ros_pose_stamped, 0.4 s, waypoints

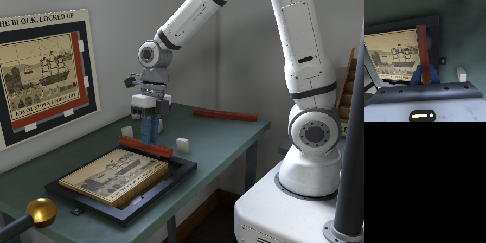R 422 196 69, -2 22 -97, 8 -97 -22, 19. Base. Camera -201 803 461, 60 -71 -37, -78 -63 -4
pose: {position: {x: 0.4225, y: 0.1962, z: 0.0688}, orientation: {x: -0.993, y: -0.043, z: 0.005, w: 0.112}}
gripper: {position: 0.0190}
base: {forward: 0.0000, left: 0.0000, turn_left: 0.000}

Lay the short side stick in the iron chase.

pose: {position: {x: 0.4203, y: 0.1958, z: 0.0639}, orientation: {x: -0.993, y: -0.046, z: 0.005, w: 0.112}}
gripper: {position: 0.0090}
base: {forward: -0.0001, left: 0.0000, turn_left: 0.000}
